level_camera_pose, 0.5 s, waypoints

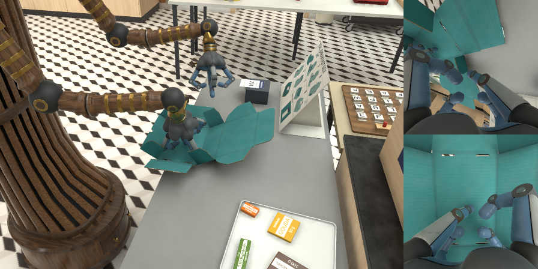R -65 820 1035, 11 92 37, 56 25 -79, 15, tips 0 0 179, 34 0 132, 0 34 132, -34 0 132. L 46 724 1255, 6 83 -55, -9 56 83, 16, tips 0 0 179, 34 0 132, 0 -35 132, -34 0 132. Base. Camera 841, 0 60 80, 100 0 0
R484705509511592537556525421015t500500500i500500500m500500500r500500500 L511681564506583445491556583016t500500500i500500500m500500500r500500500 B500500500

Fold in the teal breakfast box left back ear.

R483707508511593536556524421015m500501501 L513689556506583445491556583014m500501501
